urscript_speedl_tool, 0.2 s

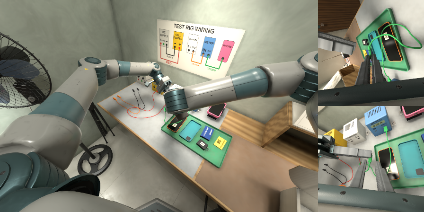R 86 437 441, 12 75 65, 49 52 -69, 25. L 100 471 496, 52 54 -66, -27 84 47, 6. Base. Head 23 44. Camera 1446, 0 69 72, 100 0 0

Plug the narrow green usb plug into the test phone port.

speedl(in_tool([0.000, 0.000, 0.000, 0.00, 0.00, 0.00]), a=5) # right
rq_move(204) # right
speedl(in_tool([0.004, 0.002, -0.001, 0.02, 0.01, -0.05]), a=5) # left
rq_move(255) # left
set_base([0.000, 0.000, 0.00])
set_head([0.00, 0.00])
